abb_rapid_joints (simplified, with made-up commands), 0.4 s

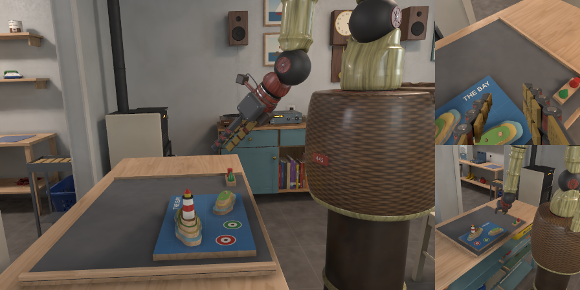R joints -12 4 61 108 -102 43 -10, 458 -94 191, 37 -60 -71, -85 -52 0, 46. Torso joints 410. Base. Camera 789 677 368, -37 -91 -21, -92 38 -3
MoveAbsJ [-12.5,3.7,60.6,108.3,-102.3,43.0,-9.5], v10, fine, tool0;
g_MoveTo 45.5;
Set_torso [409.9];
Set_base [0.0,0.0,0.0];

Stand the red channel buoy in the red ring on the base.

MoveAbsJ [3.3,-1.6,64.5,112.9,-112.9,42.2,-5.4], v300, fine, tool0;
Set_torso [411.9];
